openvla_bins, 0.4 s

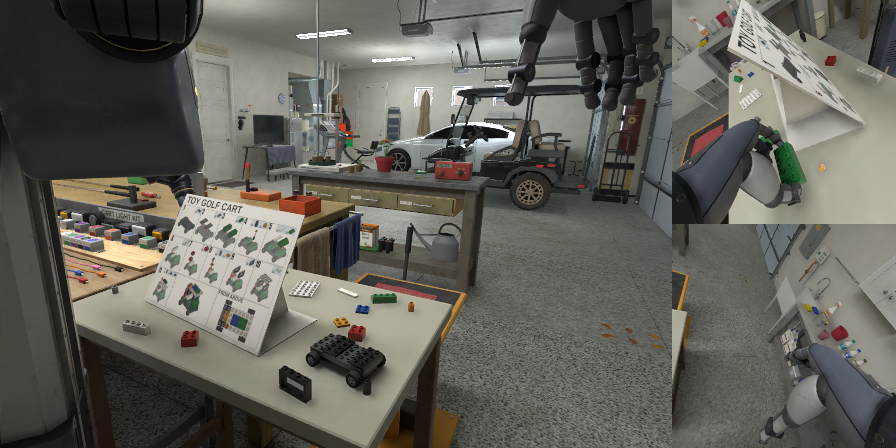R 218 -126 382, -1 97 25, 92 -9 39, 96, tips 15 -12 123, 21 106 124, 4 106 125, -13 107 122, -28 104 102. L -434 54 1161, -18 97 14, -88 -23 42, 38, tips 15 -11 124, 15 -83 125, 6 -45 63, -10 -43 56, -22 -42 51. Base. Camera 458, 1 -97 -25

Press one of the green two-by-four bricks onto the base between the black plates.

128 128 128 128 128 128 255 128 128 128 128 128 128 128 128 128 128 128 128 128 128 128 202 81 140 128 107 149 61 128 128 128 128 128 128 128 128 128 128 128 128 128 128 128 128 128 128
